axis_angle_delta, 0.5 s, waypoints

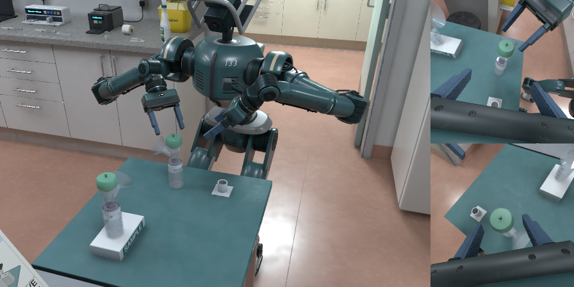R 446 0 209, 38 56 -74, 83 -56 0, 72. L 430 152 244, 16 -72 -68, -98 -21 -1, 110. Base. Camera 1380 645 796, -77 -40 -50, -46 89 0

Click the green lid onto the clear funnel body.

right position: -1.0 -10.1 3.7; rotation: 0.30 -0.15 0.94 14.6; gripper: 11.0
left position: 0.0 0.0 0.0
